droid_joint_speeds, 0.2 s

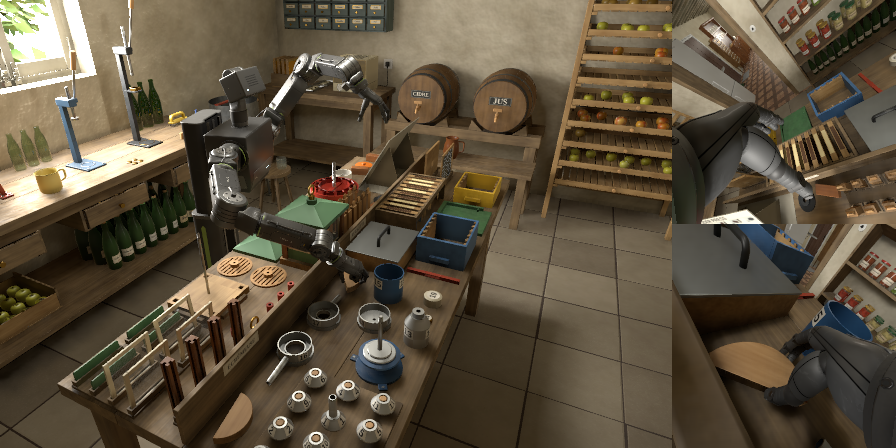R joints 81 67 -104 81 109 -32 -9, 565 -373 24, -5 20 -98, 97 25 0, 46, tips 12 11 104, 20 70 106, 5 67 105, -8 34 48, -18 34 44. L joints 147 19 -123 82 114 -68 53, 553 70 435, 0 0 -100, -100 0 0, 81, tips 13 10 103, 18 -89 104, 3 -90 105, -11 -90 102, -24 -88 86. Torso joints 694. Base. Camera 809 -1599 907, -21 86 -47, 97 23 -2

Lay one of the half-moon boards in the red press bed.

[0.01, 0.01, 0.11, -0.15, 0.15, -0.17, -0.21, 0.62, 0.000, 0.000, 0.000, 0.000, 0.000, 0.000, 0.000, 0.000, 0.000, 0.000, 0.004, -0.005, -0.001, 0.005, -0.004, 0.00, 0.00, 0.00, 0.00, 0.00, 0.00, 0.00, 0.00, 0.000, 0.000, 0.000, 0.000, 0.000, 0.000, 0.000, 0.000, 0.000, 0.000, 0.000, 0.000, 0.000, 0.000, 0.000, 0.000, 0.000, 0.000, 0.00]
